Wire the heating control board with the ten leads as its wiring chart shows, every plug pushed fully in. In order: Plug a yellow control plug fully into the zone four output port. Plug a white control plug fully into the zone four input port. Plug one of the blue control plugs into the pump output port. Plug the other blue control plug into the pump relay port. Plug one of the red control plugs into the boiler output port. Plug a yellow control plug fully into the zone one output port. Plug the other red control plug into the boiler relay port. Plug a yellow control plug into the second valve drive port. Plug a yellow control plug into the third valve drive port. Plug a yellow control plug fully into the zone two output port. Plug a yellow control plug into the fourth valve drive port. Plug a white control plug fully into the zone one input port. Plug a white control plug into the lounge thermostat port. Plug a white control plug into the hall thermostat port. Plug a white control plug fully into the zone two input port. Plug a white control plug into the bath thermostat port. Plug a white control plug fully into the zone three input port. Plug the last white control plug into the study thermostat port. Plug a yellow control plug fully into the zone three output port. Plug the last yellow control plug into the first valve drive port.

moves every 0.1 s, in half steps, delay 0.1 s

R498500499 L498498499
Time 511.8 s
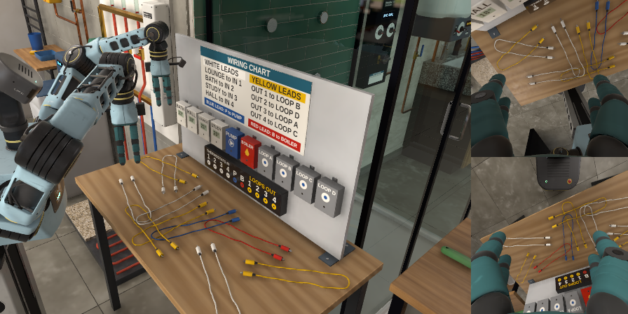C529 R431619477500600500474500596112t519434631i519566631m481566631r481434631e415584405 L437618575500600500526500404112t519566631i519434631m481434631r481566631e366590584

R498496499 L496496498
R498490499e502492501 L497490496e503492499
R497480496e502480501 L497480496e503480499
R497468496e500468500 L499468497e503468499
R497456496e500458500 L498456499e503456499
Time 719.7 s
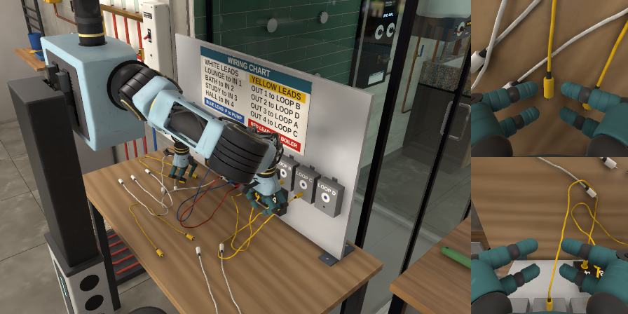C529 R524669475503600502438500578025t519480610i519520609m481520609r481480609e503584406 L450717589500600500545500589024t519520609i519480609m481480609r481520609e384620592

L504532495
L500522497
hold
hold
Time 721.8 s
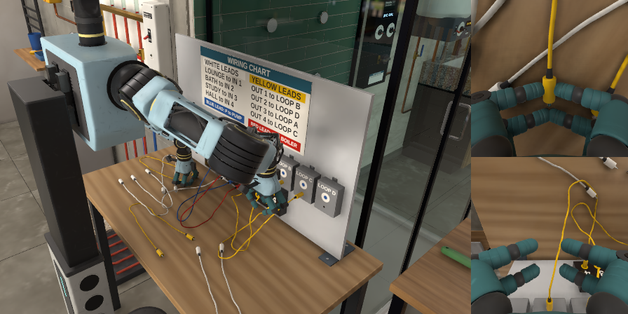C529 R524669475503600503438500578025t519480610i519520609m481520609r481480609e503584406 L452722588501600500545500589007t519511607i519488607m481495606r481505606e389623588

Lr500485486
hold
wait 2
L498490499
L498476499
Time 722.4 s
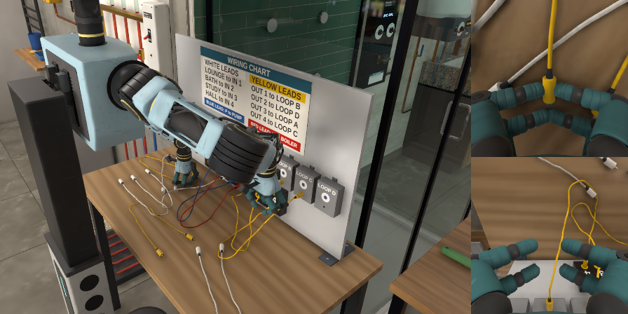C529 R524669475503600503438500578025t519480610i519520609m481520609r481480609e503584406 L452722588501600500545500589007t519511607i519488607m481495606r481505606e389623588

L501448496
L501422493
L503394490502500501500
L506374487
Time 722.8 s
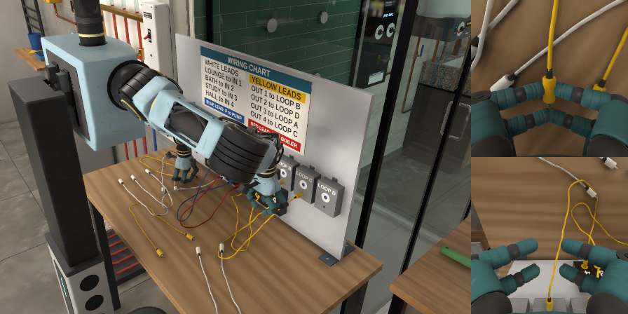C529 R524669475503600503438500578025t519480610i519520609m481520609r481480609e503584406 L452716587501600500545500589007t519511607i519488607m481495606r481505606e386621591

L507362485
L512366479500500503500
L531398458
L551444436499502504500
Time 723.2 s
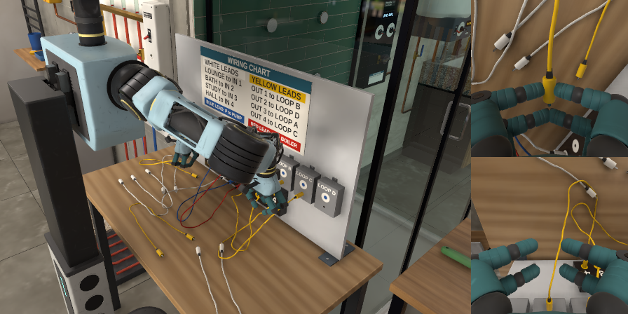C529 R524669475503600503438500578025t519480610i519520609m481520609r481480609e503584406 L454696585501600501545499589007t519511607i519488607m481495606r481505606e382615597

L565500422
L564548420
L546590442
L523616468
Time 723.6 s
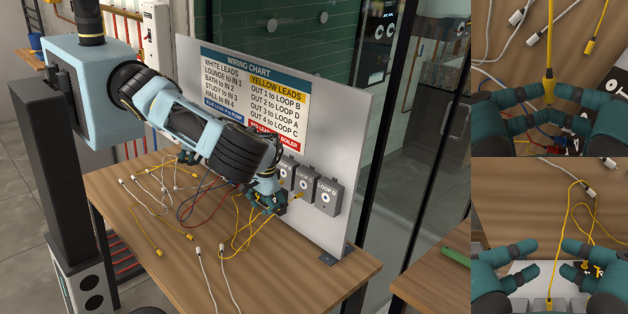C529 R524669475503600502438500578025t519480610i519520609m481520609r481480609e503584406 L462692574499600501546500589007t519511607i519488607m481495606r481505606e391617593

L507628488
L497626498
L496602499
L494574501
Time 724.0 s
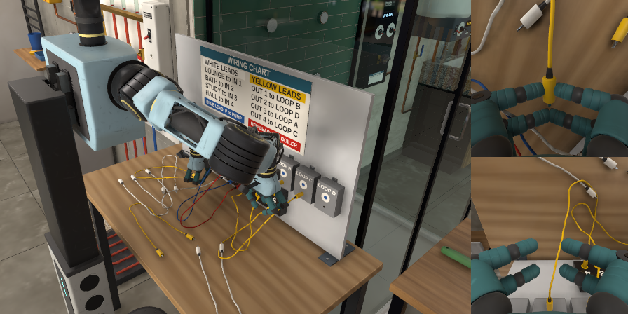C529 R524669475504600502438500578025t519480610i519520609m481520609r481480609e503584406 L466711570498600500545501589007t519511607i519488607m481495606r481505606e399623584

L497544500
L496526502
R497498500 L497514500
L496506502
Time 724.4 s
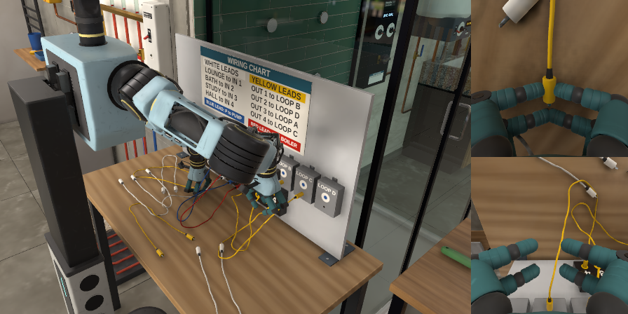C529 R524669475503600503438500578025t519480610i519520609m481520609r481480609e503584406 L466720570498600500546500589007t519511607i519488607m481495606r481505606e402626579

hold
hold
hold
hold
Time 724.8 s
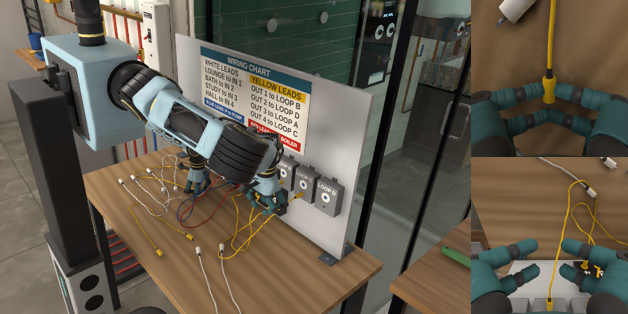C529 R524669475503600503438500578025t519480610i519520609m481520609r481480609e503584406 L466721570499600501546500589007t519511607i519488607m481495606r481505606e402626579

Lt500492494i500513490m500510491r500490491
Lt500501499i500503498m500497499r500503499
Lt500508502i500493502m500487503r500513503
Lt500509502i500492502m500485503r500514503
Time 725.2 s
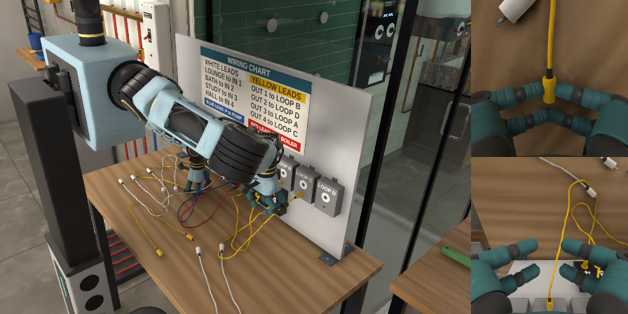C529 R524669475503600503438500578025t519480610i519520609m481520609r481480609e503584406 L466721570499600501546500589008t519512607i519488607m481494606r481506606e402626579

Lt500508502i500491502
Lt500503501i500495501m500494501r500506501
Li500498500r500503500
Lt500499500
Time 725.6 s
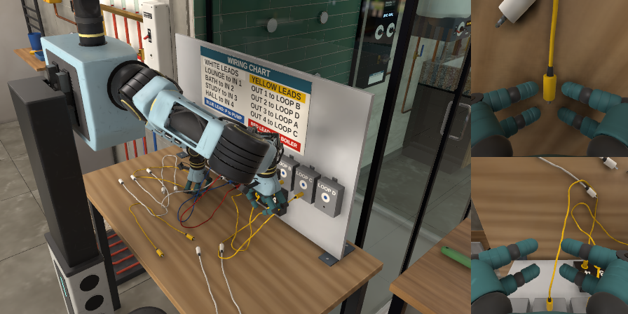C529 R524669475503600503438500578025t519480610i519520609m481520609r481480609e503584406 L466721570499600501546500589025t519521609i519480609m481481609r481519609e402626579

Li500501500
hold
hold
L494494501
L489486504
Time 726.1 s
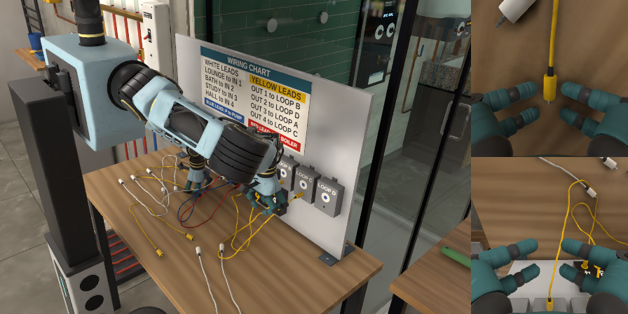C529 R524669475503600503438500578025t519480610i519520609m481520609r481480609e503584406 L466721570499600501546500589024t519520609i519480609m481480609r481520609e402626579

L480472509502498501500
L470462515
L458464520
L451472522e456482539
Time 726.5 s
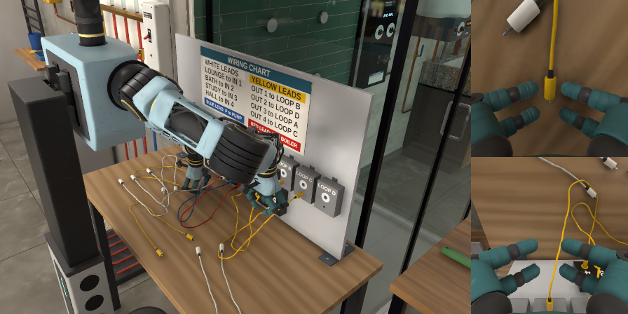C529 R524669475503600503438500578025t519480610i519520609m481520609r481480609e503584406 L464718571499600501545499589024t519520609i519480609m481480609r481520609e398625582

L455482521
L466490517
L478494511
L488498506
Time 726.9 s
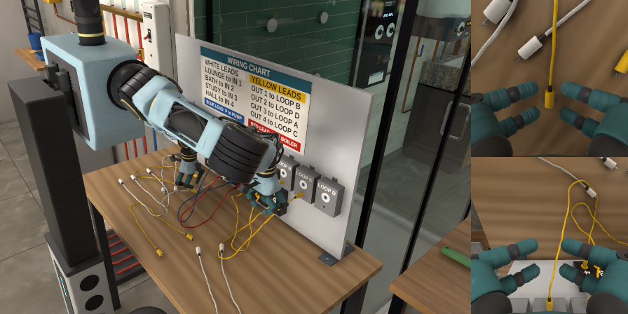C529 R524669475503600503438500578025t519480610i519520609m481520609r481480609e503584406 L457714575499600502545499589024t519520609i519480609m481480609r481520609e392623587

hold
hold
L496508502499504502500
L495520503499506502500
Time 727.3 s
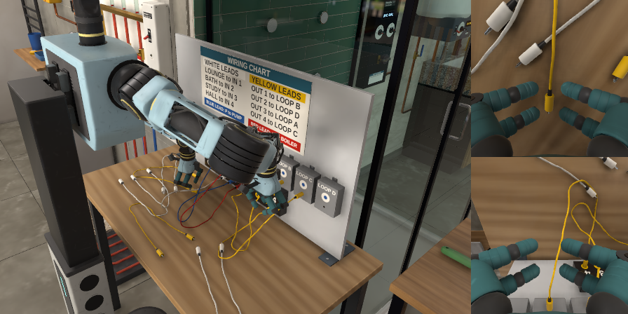C529 R524669475503600503438500578025t519480610i519520609m481520609r481480609e503584406 L456714575498600501545500589024t519520609i519480609m481480609r481520609e391623588

L495534503498508499500
L496540502
L497538500
L498528499
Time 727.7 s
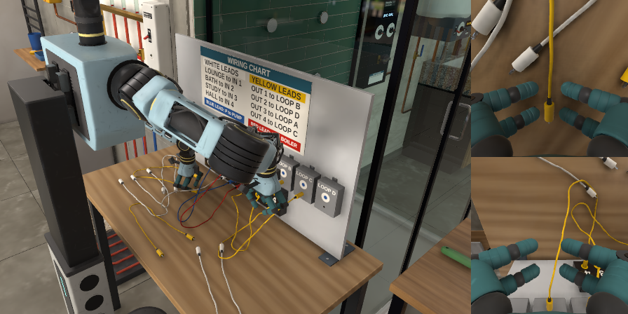C529 R524669475503600503438500578025t519480610i519520609m481520609r481480609e503584406 L456719576498600501548500588024t519520609i519480609m481480609r481520609e392624587

L498516499500500500500
hold
L497504500
hold
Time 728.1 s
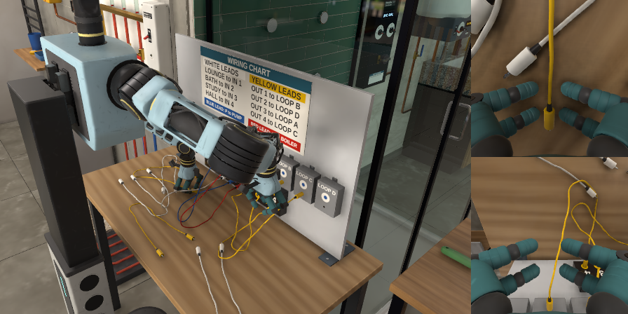C529 R524669475504600503438500578025t519480610i519520609m481520609r481480609e503584406 L456722576498600501548500588024t519520609i519480609m481480609r481520608e393625585

Lm500499501
hold
Lt500495500i500505500m500504501r500496501
hold
Lt500495500i500505500m500504501r500496501
Lt500495500i500505500m500504500r500496500
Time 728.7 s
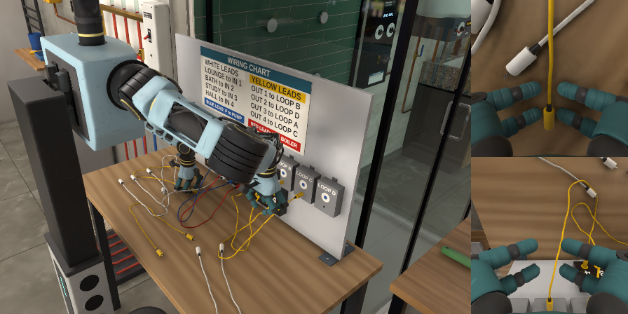C529 R524669475503600503438500578025t519480610i519520609m481520609r481480609e503584406 L456722576499600500548500588015t519516609i519484609m481483608r481517608e393625585

Lt500495501i500505501m500504501r500496501
Lt500495500i500505500m500504501r500496501
Lt500495500i500505500m500499501r500501501
Lt500495500i500505500
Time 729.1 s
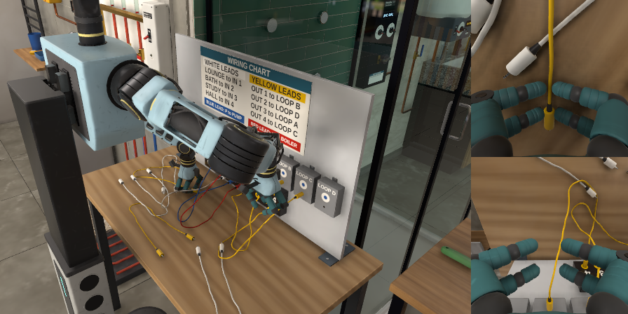C529 R524669475503600503438500578025t519480610i519520609m481520609r481480609e503584406 L456722576499600500548500588004t519510609i519490609m481487609r481513609e393625585

Lt500495500i500505500
Lt500495500i500505500
Lt500500499i500501499m500500501r500500501
Lt500495495i500509493m500509495r500491495
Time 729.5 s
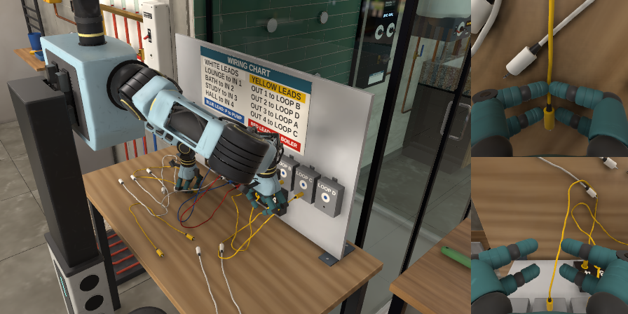C529 R524669475503600503438500578025t519480610i519520609m481520609r481480609e503584406 L456722576498600501548500588000t519506610i519492610m481485609r481514609e393625585

Lt500490491i500516486m500516488r500484488
Lt500486488i500520481m500520483r500480483
Lm500518484r500482484
Li500518483
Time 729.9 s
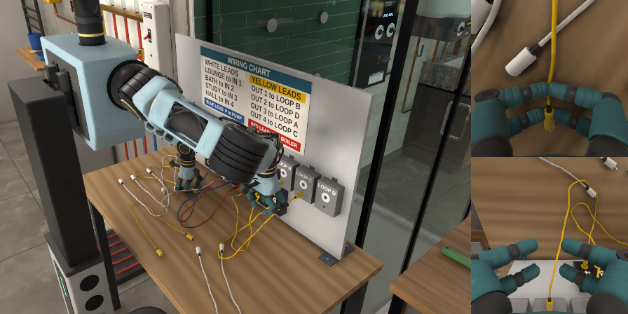C529 R524669475503600503438500578025t519480610i519520609m481520609r481480609e503584406 L456722576498600501548500588000t519505608i519494608m481488607r481511607e393625585

Lm500518485
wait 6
L492494507
L483486517
L468470536498498496500
L453454555498496493500
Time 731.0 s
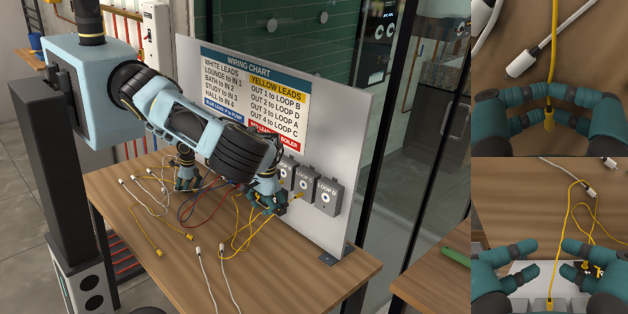C529 R524669475503600503438500578025t519480610i519520609m481520609r481480609e503584406 L455722576498600501548500588000t519505608i519494608m481488607r481511607e393624585

L440434572496494492500
L433416580496494492500
L442388569
L460364550498498496500
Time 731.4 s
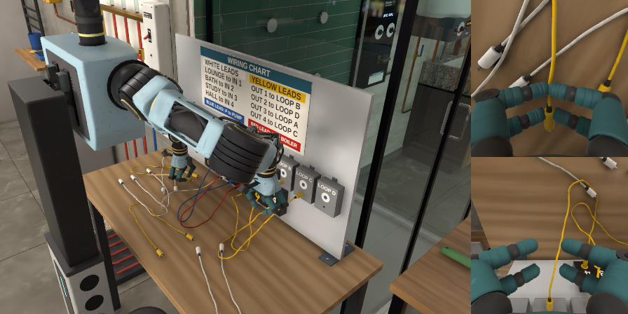C529 R524669475503600503438500578025t519480610i519520609m481520609r481480609e503584406 L447713586502600499546500589000t519505608i519494608m481489607r481511607e381618594

L479342527
L491332511
L499326502
L501326498
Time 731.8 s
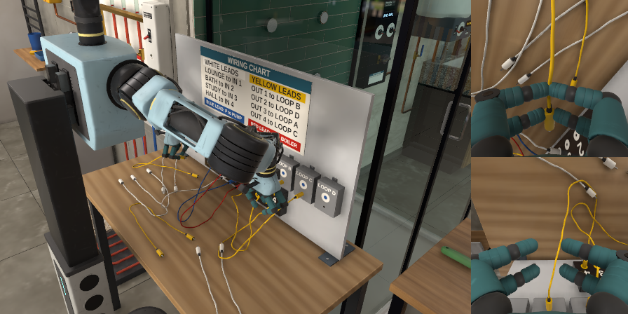C529 R524669475503600502438500578025t519480610i519520609m481520609r481480609e503584406 L443690593505600499545499589000t519505607i519495608m481489607r481511607e369607602

L501326498
L502326501
L503326502
L504324501
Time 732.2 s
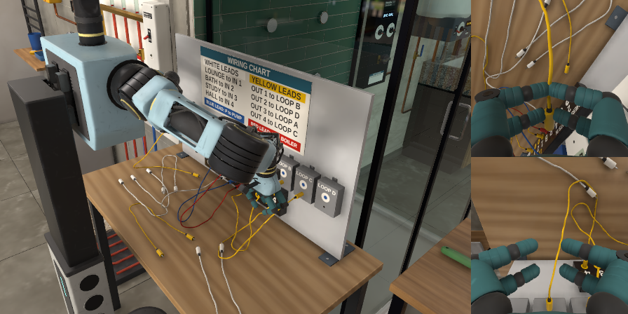C529 R524669475503600502438500578025t519480610i519520609m481520609r481480609e503584406 L443662593505600499545499589000t519504607i519495608m481489607r481511607e366597606

L506324502
L506324502e529454518
L504324501e537454517
L504324501e542442518
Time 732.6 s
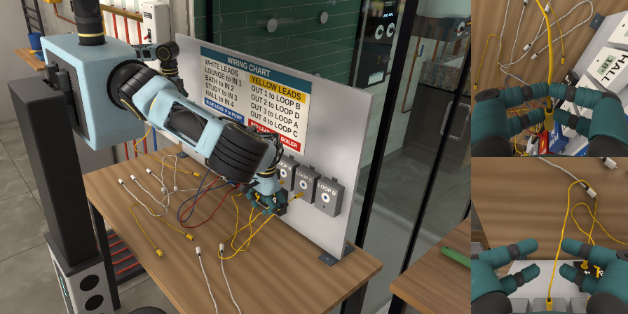C529 R524669475503600502438500578025t519480610i519520609m481520609r481480609e503584406 L444635593505600499545499589000t519504607i519495608m481489607r481511607e367590609

L502324501e543422517
L502328501e536402516
Re500502500 L498338499e529396508
L497354498e524398502
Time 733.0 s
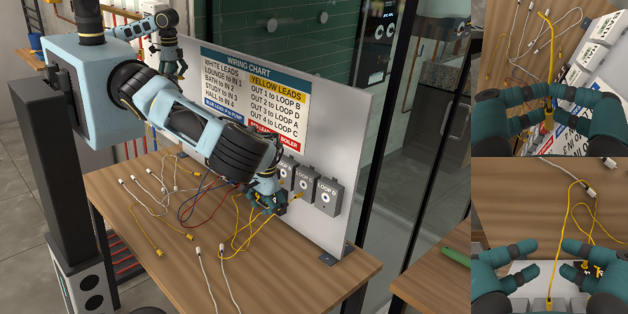C529 R524669475503600502438500578025t519480610i519520609m481520609r481480609e503584406 L445607594504600499545499589000t519504607i519495608m481489607r481511607e373579611

L497376498e518412497
L497398498e515428494
L497418498e511442493
L498430499e509450492
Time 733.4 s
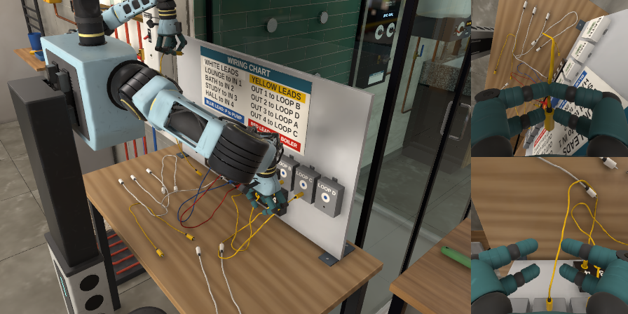C529 R524669475503600502438500578025t519480610i519520609m481520609r481480609e503584406 L445586594504600499545500589000t519504607i519495608m481489607r481511607e376564612

L498432499e507450491
L496430499e509452489
L496426499e508448486
L496430499e505446484
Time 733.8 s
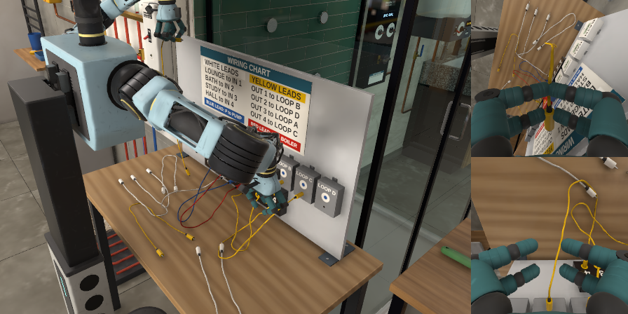C529 R524669475503600502438500578025t519480610i519520609m481520609r481480609e503584406 L445575594504600498545500589000t519504607i519495608m481489607r481511607e377556610

L497442498e502450484
L498458499e500462487
L498476499
L497488500
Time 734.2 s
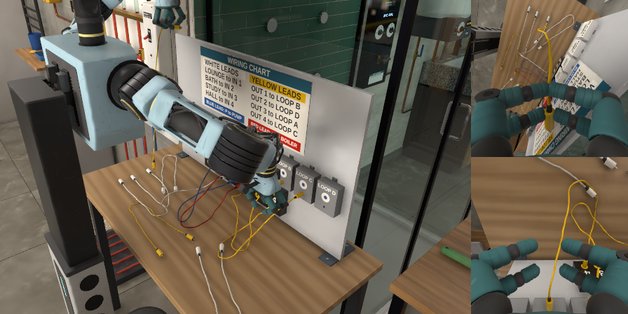C529 R524669475503600502438500578025t519480610i519520609m481520609r481480609e503584406 L445565593504600498545500589000t519504607i519495608m481489607r481511607e378548608

hold
hold
hold
hold
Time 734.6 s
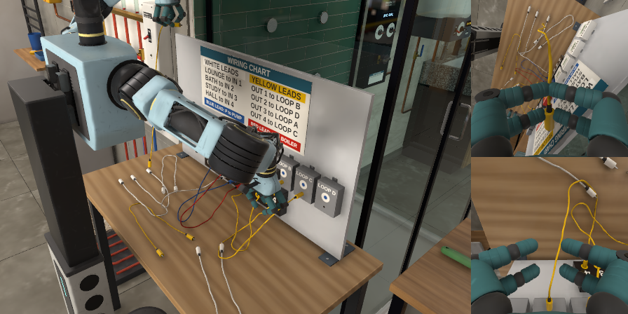C529 R524669475503600502438500578025t519480610i519520609m481520609r481480609e503584406 L445564594504600498545500589000t519504607i519495608m481489607r481511607e378547607

hold
L497500498
hold
L497500498
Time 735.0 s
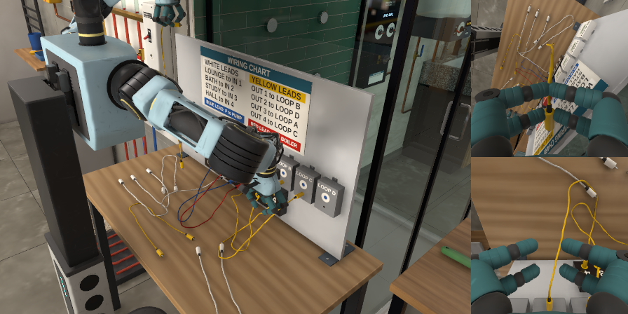C529 R524669475503600502438500578025t519480610i519520609m481520609r481480609e503584406 L445564594504600498545500589000t519504607i519495608m481489607r481511607e378547607

hold
hold
hold
hold
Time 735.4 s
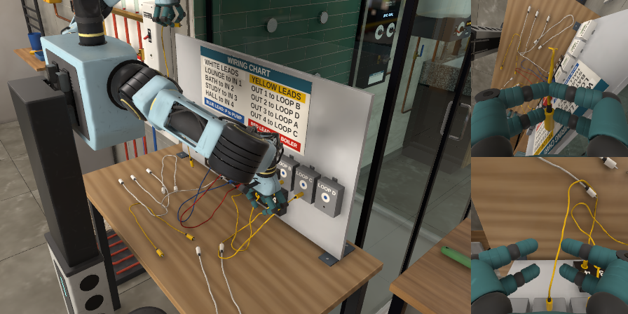C529 R524669475503600502438500578025t519480610i519520609m481520609r481480609e503584406 L445564593504600498545500589000t519504607i519495608m481489607r481511607e378547607

hold
hold
hold
hold
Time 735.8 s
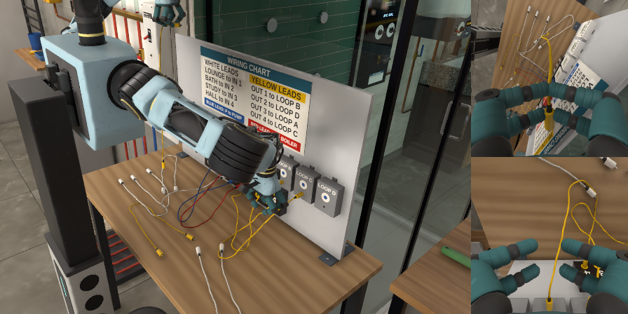C529 R524669475503600502438500578025t519480610i519520609m481520609r481480609e503584406 L445564593504600498545500589000t519504607i519495608m481489607r481511607e378547607

hold
hold
hold
hold
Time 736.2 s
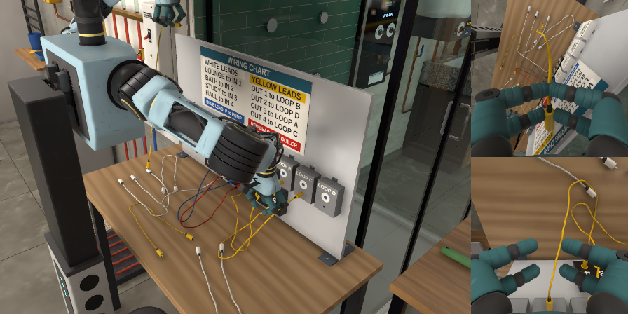C529 R524669475503600502438500578025t519480610i519520609m481520609r481480609e503584406 L445564593504600498545500589000t519504607i519495608m481489607r481511607e378547607

hold
hold
hold
hold
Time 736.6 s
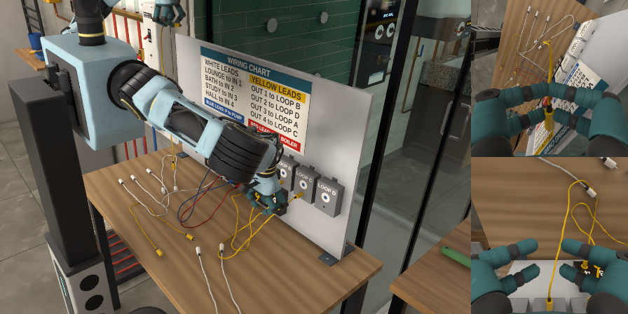C529 R524669475503600502438500578025t519480610i519520609m481520609r481480609e503584406 L445564593504600498545500589000t519504607i519495608m481489607r481511607e378547607

hold
hold
hold
hold
